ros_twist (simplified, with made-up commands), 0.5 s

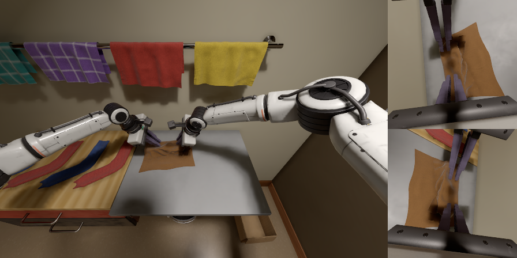R 600 76 813, 37 37 -85, 92 1 40, 10. L 589 183 812, 30 -30 -90, -95 -1 -31, 10. Base. Head 0 42. Camera 154 0 1299, 74 0 -67, 0 -100 0

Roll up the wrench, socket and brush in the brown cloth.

right_twist: {linear: {x: 0.002, y: 0.004, z: -0.004}, angular: {x: 0.00, y: -0.01, z: 0.00}}
right_gripper: {position: 0.010}
left_twist: {linear: {x: 0.003, y: 0.001, z: -0.005}, angular: {x: 0.00, y: 0.00, z: 0.00}}
left_gripper: {position: 0.010}
cmd_vel: {linear: {x: 0.000, y: 0.000}, angular: {z: 0.000}}
head: {pan: 0.00, tilt: 0.00}
